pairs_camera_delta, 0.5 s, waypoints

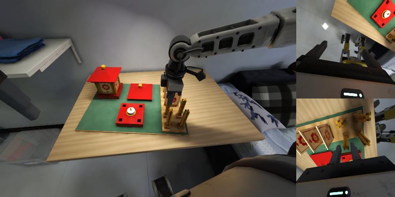R 92 2 459, 0 70 72, -4 72 -69, 29. L -257 37 168, 0 70 72, 94 -24 23, 110. Base. Head -19 46. Camera 1236, 0 -70 -72

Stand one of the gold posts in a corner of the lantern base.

R: position x=+0 y=+22 z=+23 rotation rx=+0.0 ry=+0.0 rz=+0.0 | L: position x=+0 y=+0 z=+0 | base forward=+0 left=+0 turn_left=+0.0
